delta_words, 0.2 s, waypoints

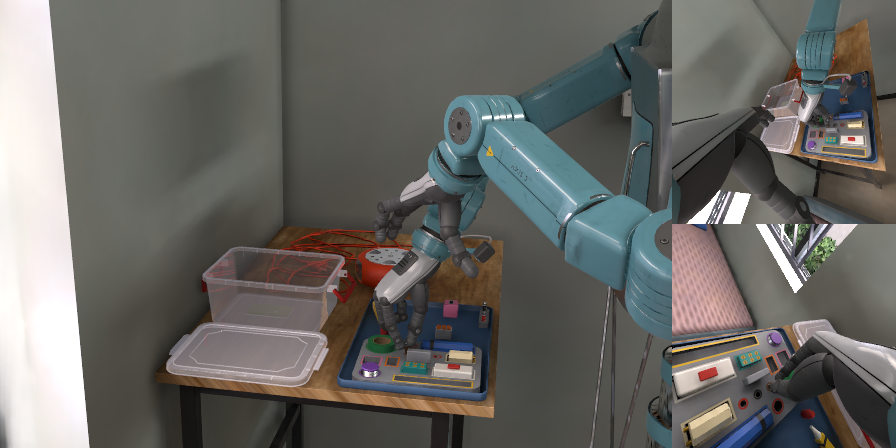R 108 557 1191, 11 99 4, -95 12 -30, 0, tips 15 39 125, 16 55 126, 6 45 65. L 118 374 1031, 0 100 0, 56 0 -83, 96, tips 15 36 106, 21 -129 107, 4 -130 108. Base. Camera 598, 0 30 95, 100 -1 0

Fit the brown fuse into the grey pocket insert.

R right 5 down 2 away 1 tipnear 3 tipleft 7t501507498i501492497m500500500 L right 0 tipaway 0t500500501m500500500
